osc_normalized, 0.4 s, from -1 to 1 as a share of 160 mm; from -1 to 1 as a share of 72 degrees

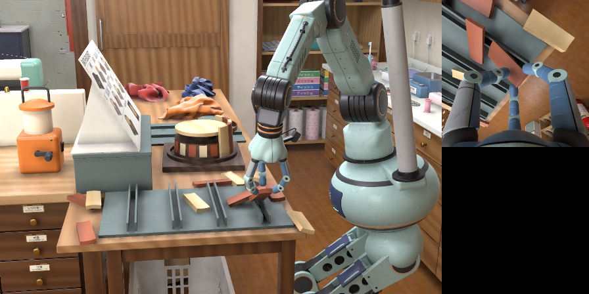R 304 382 102, 4 -20 -98, -11 97 -20, 31, tips 0 -19 143, 24 9 145, -25 10 146. Base. Camera 464 1737 633, -4 -95 -30, -100 4 0

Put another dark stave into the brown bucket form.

[0.016, -0.141, 0.130, 0.257, 0.031, -0.001, 0.76, 0.000, 0.000, 0.000, 0.000, 0.000, 0.000, 0.000, 0.000, 0.000, 0.000, 0.000, 0.000]
